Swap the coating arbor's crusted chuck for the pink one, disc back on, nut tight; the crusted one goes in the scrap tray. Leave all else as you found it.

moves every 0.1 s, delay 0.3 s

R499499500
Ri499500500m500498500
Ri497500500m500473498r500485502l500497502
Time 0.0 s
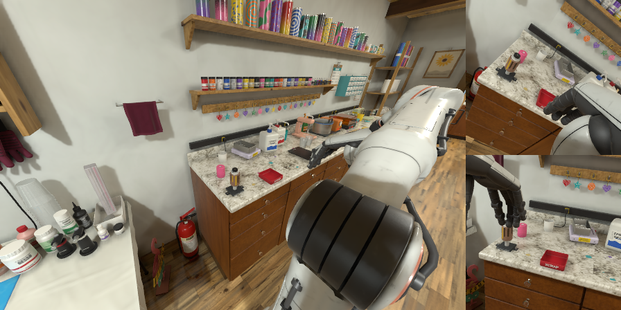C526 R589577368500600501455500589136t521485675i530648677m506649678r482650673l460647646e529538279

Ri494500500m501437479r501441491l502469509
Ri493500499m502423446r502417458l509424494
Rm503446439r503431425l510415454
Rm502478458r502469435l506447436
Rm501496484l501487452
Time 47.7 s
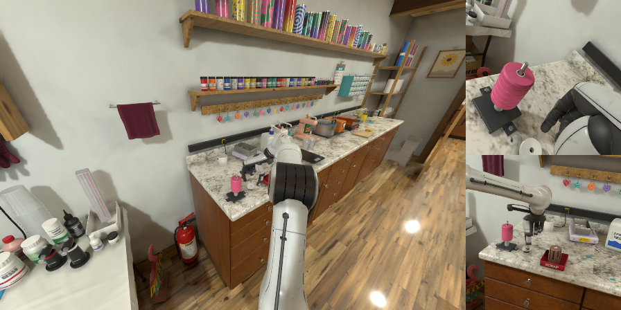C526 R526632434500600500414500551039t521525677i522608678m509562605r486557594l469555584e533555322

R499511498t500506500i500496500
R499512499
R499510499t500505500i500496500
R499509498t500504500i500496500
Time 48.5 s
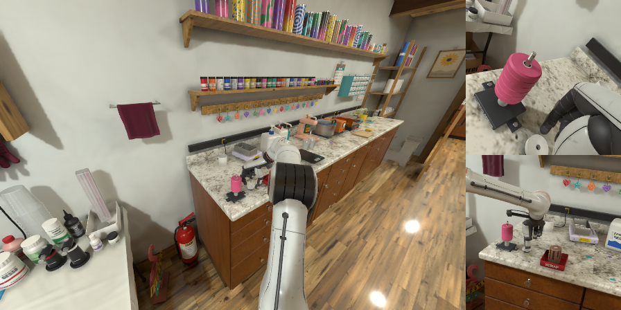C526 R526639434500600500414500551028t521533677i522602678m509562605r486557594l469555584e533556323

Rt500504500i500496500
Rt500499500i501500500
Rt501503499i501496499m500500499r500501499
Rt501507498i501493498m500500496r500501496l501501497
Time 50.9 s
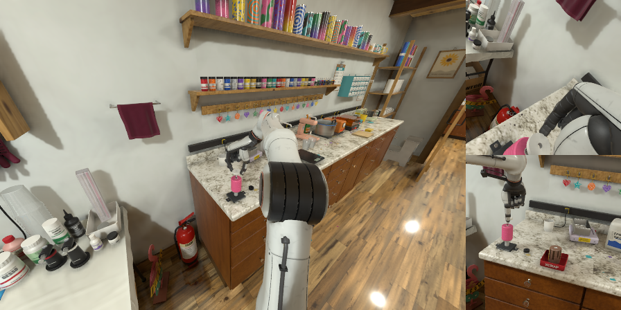C526 R503604418500600500414500551021t521538676i521598678m509564589r485561580l469559572e523543303

R500500499
R501502499
R502503499
R501504499
R500504499
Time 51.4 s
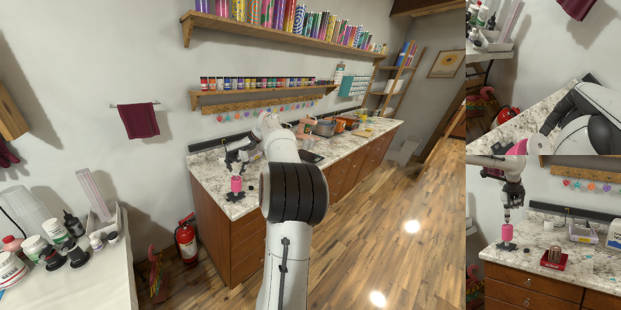C526 R503604418500600500414500551021t521538676i521598678m509564589r485561580l469559572e523543303

R500504499
R500504499
R500504499
R500504499
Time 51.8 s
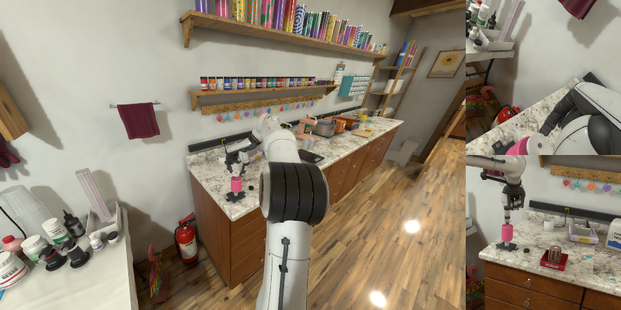C526 R504606418500600500414500551021t521538676i521598678m509564589r485561580l469559572e524543303

R500504499
R500505498
R500504498
R501504499
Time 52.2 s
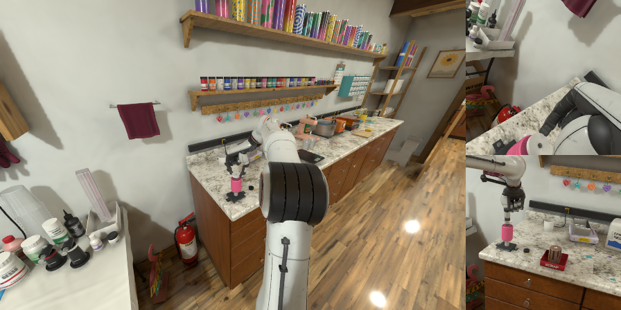C526 R504608418500600500414500551021t521538676i521598678m509564589r485561580l469559572e524543303

R501504499
R500504499
R500502499
hold
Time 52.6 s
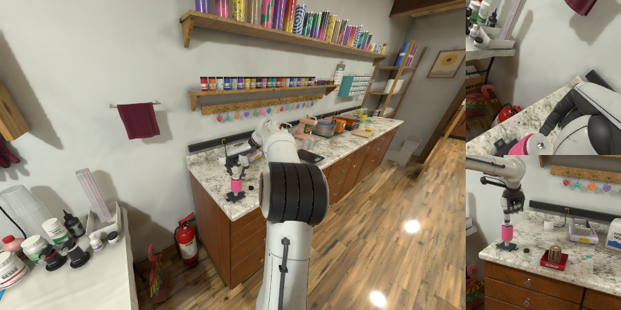C526 R504611418500600500414500551021t521538676i521598678m509564589r485561580l469559572e524543303

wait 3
R501500499
hold
hold
Rt500506499i501493499
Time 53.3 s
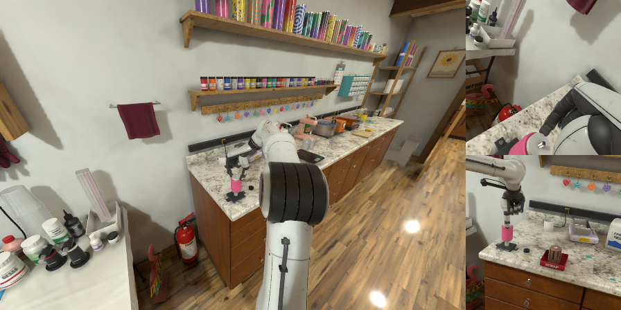C526 R504612418500600500414500551021t522538676i521598678m509564589r485561580l469559572e524543303

R500501499t500502500i500498500
Rt500499500i500501500
R500500499t500499500i500501500
R501499499t500498500i500502500
R500497499t500498500i500503500
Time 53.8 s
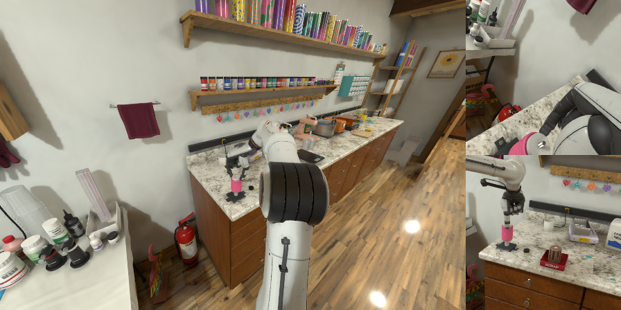C526 R504612418500600500414500551023t521537677i521599678m509564589r485561580l469559572e524543303

R500491499t500497500i500503500
R500483500t500496500m500499502r500499501l500499501
R502479501i501500500m500499508r500497504l501497504
R506480503t500497500i500499500m500497510r501495506l502496506
R513489508m500498510r500498509l501498507
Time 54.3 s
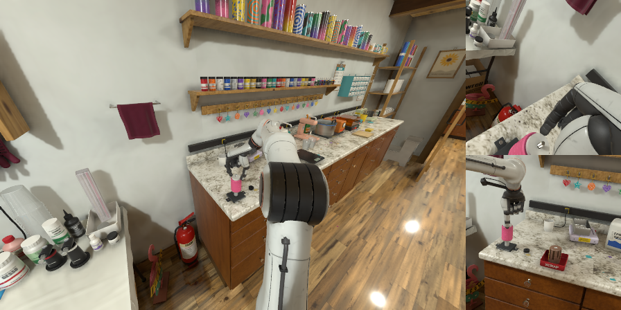C526 R504609418500600500414500551027t521534677i521602678m509564589r485561580l469559573e524543303

R519500513m500500508
R522509515m500500503r500500503l500500503
R521515515m500500503r500500503l501500502
R519525513m500500503r500500503l501500503
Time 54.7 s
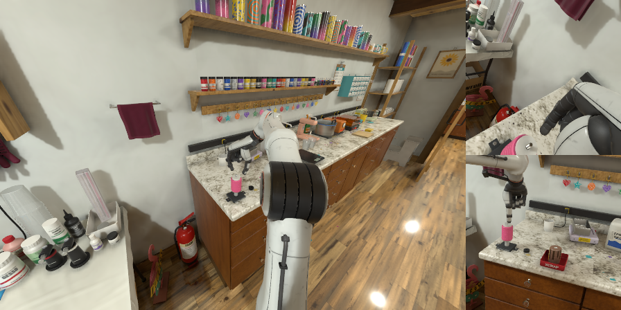C526 R507603420500600500414500551029t521531676i521602678m509561599r486557587l470555579e525544305

R517533512r500500503
R518540511r500500502l500500502
R518541511
R516537510
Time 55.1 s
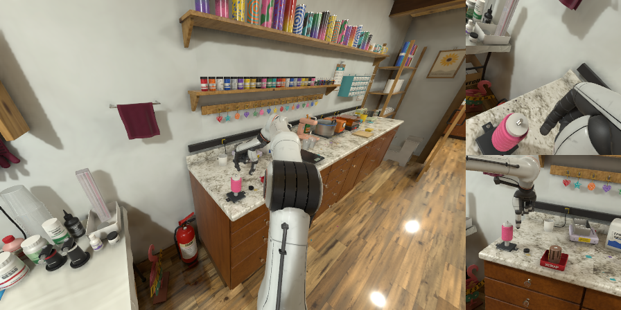C526 R516612427499600500414500551029t521531676i521602678m509561605r486557592l470556583e529549315

R514529509
R509520505
R506512503
R503505501
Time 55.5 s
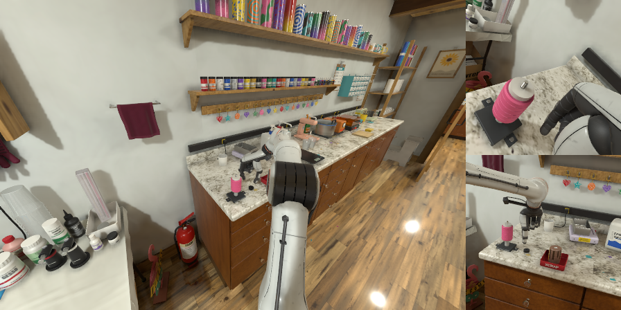C526 R523628432500600499414500551029t521531677i521602678m509561605r486557594l469556585e531553320

hold
hold
hold
hold
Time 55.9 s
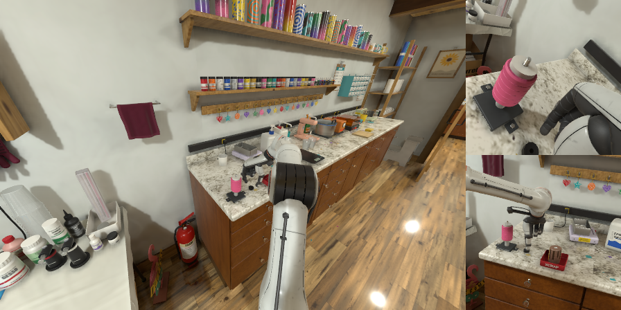C526 R526634434500600500414500551029t521531677i521602678m509561605r486557594l469556585e533555323

hold
R499498498
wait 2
R500499499
hold
R500502499t500505500i500495500
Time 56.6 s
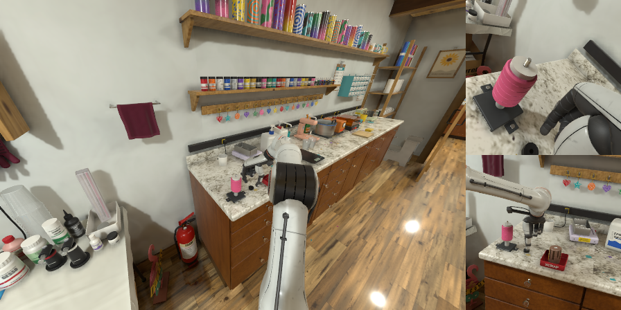C526 R526634434500600500414500551029t521531677i521602678m509561605r486557594l469556585e533555322

R500508499
R500512498i500495500
R500512498t500504500i500495500
R500509498t500504500i500495500
R500507499t500504500i500495500
R500505498t500504500i500495500
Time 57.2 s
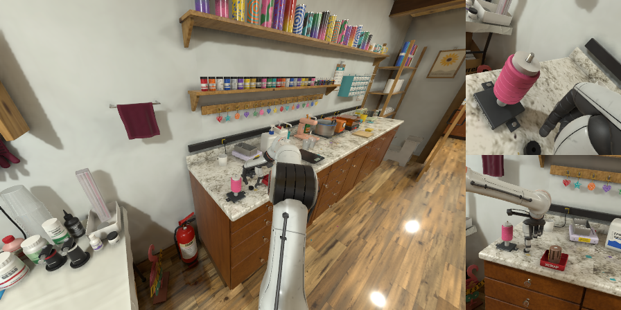C526 R526638434500600500414500551022t521536676i521598678m509561605r486557594l469556585e533555323

Rt500504500i500495500
Rt500504500i500494500
Rt500502499i500497499
Rt501506498i501493498m500501497r500500498l501500498
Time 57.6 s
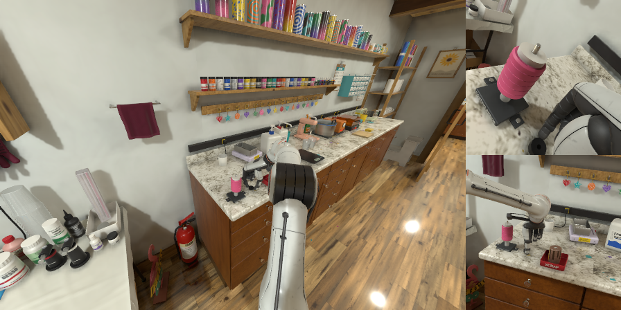C526 R526641434500600500414500551014t521541677i522591678m509561605r486557594l469556585e533556323

Rt501510497i502490497m500499495r500500496l501501496
Rt501511497i502490497m500499495r500500496
Rt501511498i502489497m500500495r500500496l501501496
Ri501489497m500500495r500500496l501501497
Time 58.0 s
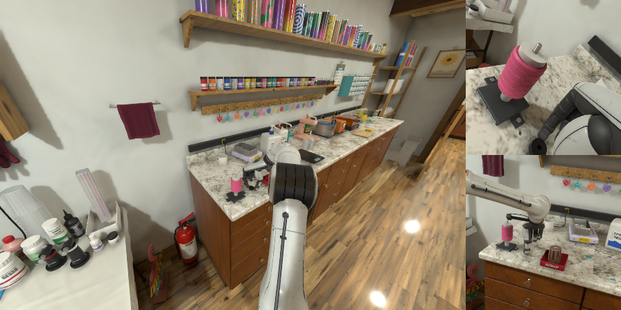C526 R526641434500600500414500551013t521541676i522589678m509562604r486557593l470556583e533556323

R500494499m500500496r500501496l501501497
R499486499m500500496r500501496l500501497
R496476497m500500496r500501496l500501497
R491468493m500500496r500501496l500501497
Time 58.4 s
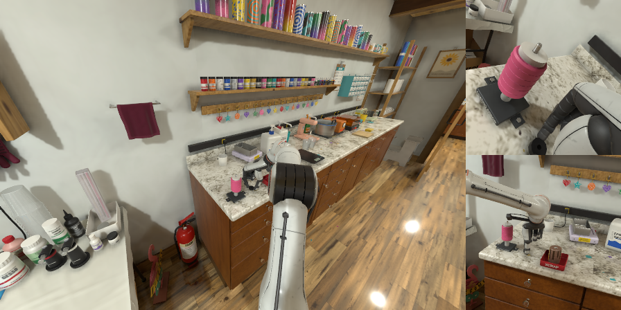C526 R526641434500600500414500551012t521542677i522589678m510561597r486557587l470557578e533556323

R487460490m500501496r499501496l500501497
R484456487
R482454486m499502498r499502498l500501498
R482455486
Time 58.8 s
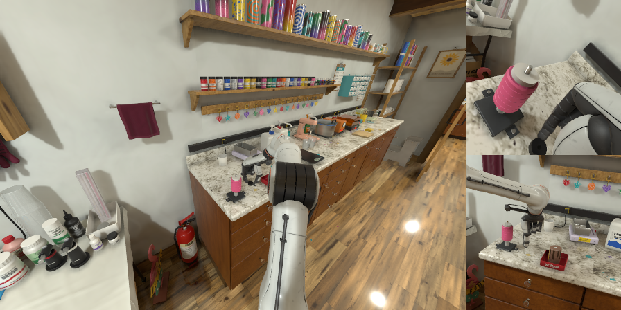C526 R523628431500600500414500551012t522542677i522589678m510562592r486559582l469559574e531552319

R481458486
R480463486
R480475485
R477486483
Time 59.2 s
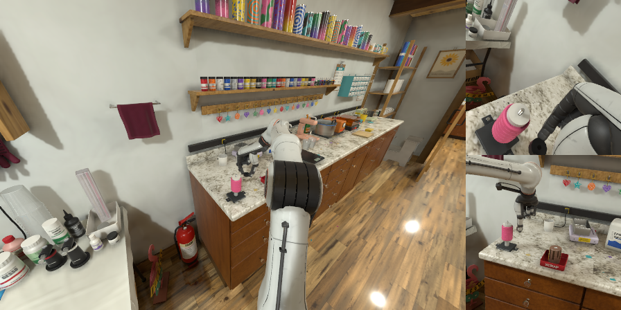C526 R515608426500600501414500551013t522542677i522589678m509564590r485560580l469560572e527547311

R479495485
R485500488
R492503493
hold
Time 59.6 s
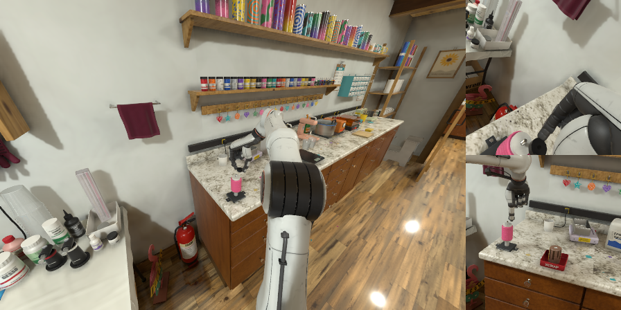C526 R505601419500600500414500551013t522542677i522589678m509564590r485560580l469560572e524544305

hold
hold
hold
hold
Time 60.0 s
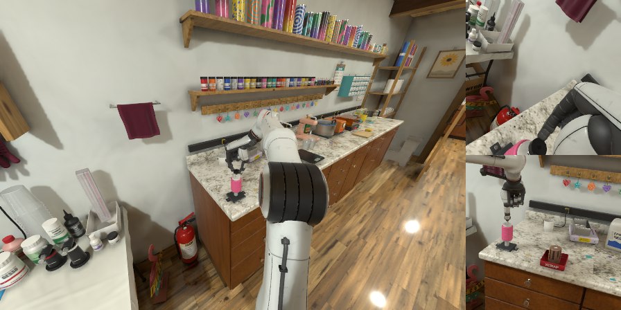C526 R503602418500600500414500551013t522542677i522589678m509564590r485560580l469560572e523543303

R500501499
R499504500
R499505500
R500505499
R500504498
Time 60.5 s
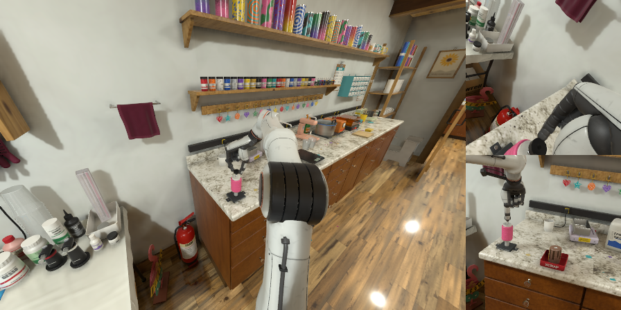C526 R503603418500600500414500551013t522542677i522589678m509564590r485560580l469560572e523543303

R500504499
R500504499
R500505499
hold
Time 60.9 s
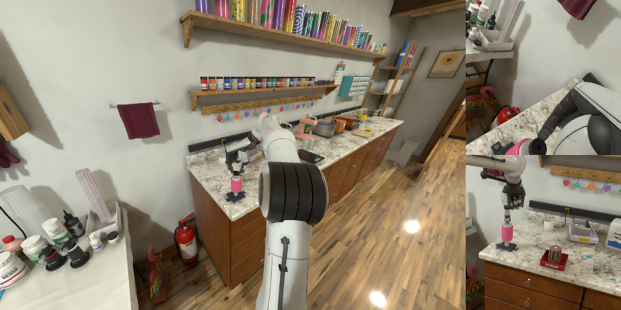C526 R503605418500600500414500551013t522542677i522589678m509564590r485560580l469560572e523543303

hold
R497500501t500509498i501492498
R492500502t500503499i500497499
R486500497t500501500i500501500
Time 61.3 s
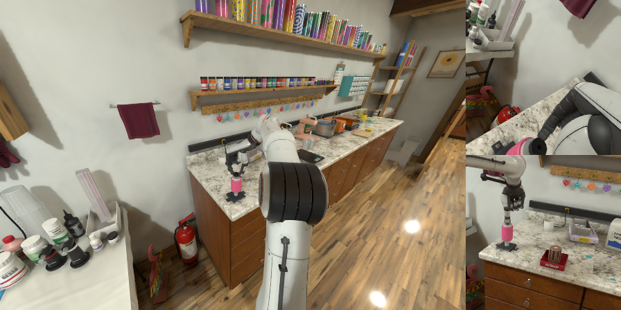C526 R503607418500600500414500551013t522542677i522589678m509564590r485560580l469560572e523543303

R480500492t500502500i499504501
R475501497t502504499i500505501
R475501507t502506498i500504500
R484500518t499506498i500504500
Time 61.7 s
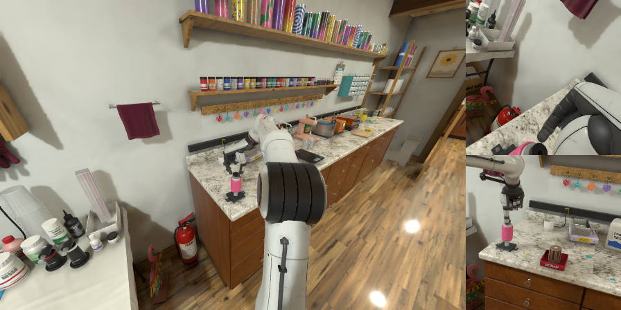C526 R498607417500600500414500551023t520532678i522589678m509564589r485560580l469560572e522543302

R496500524t496505499
R511500522t493503499
R522500515t490499500r501500500l499500500
R526500502t491495501
